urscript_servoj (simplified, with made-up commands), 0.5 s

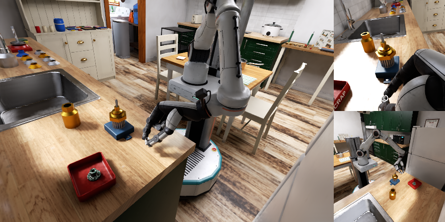R joints -42 38 94 -82 91 162, 648 217 53, 67 -16 -72, -23 -97 1, 2, tips 21 49 177, 22 83 178, 9 63 96, -14 58 85, -30 58 77. Torso joints 534. Base. Camera 946 528 449, -65 -53 -55, -67 74 7
servoj([-0.7363, 0.6577, 1.6364, -1.4342, 1.5827, 2.8226])
rq_move(251)
set_thumb([0.021, 0.049, 0.177])
set_index([0.022, 0.083, 0.178])
set_middle([0.009, 0.063, 0.096])
set_ring([-0.014, 0.058, 0.085])
set_little([-0.030, 0.058, 0.077])
set_torso([0.534])
set_base([0.000, 0.000, 0.0000])

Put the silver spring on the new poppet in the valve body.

servoj([-0.6227, 0.3083, 1.9792, -1.4857, 1.3795, 2.7910])
rq_move(255)
set_thumb([0.022, 0.055, 0.175])
set_index([0.023, 0.079, 0.176])
set_middle([0.009, 0.062, 0.095])
set_ring([-0.014, 0.059, 0.084])
set_base([0.000, 0.000, 0.0002])
